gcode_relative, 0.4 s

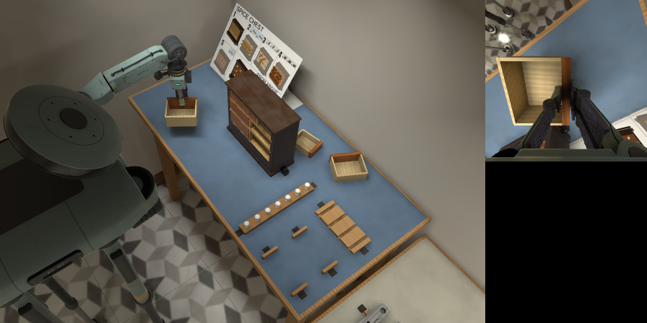R 585 354 127, 0 1 -100, 57 82 1, 12. Base. Camera 98 -714 1339, 34 47 -82, 81 -59 0

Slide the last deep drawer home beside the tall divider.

G91 G1 X-5.4 Y-99.7 Z-1.7 A0.1 B0.2 C37.1 S0.0
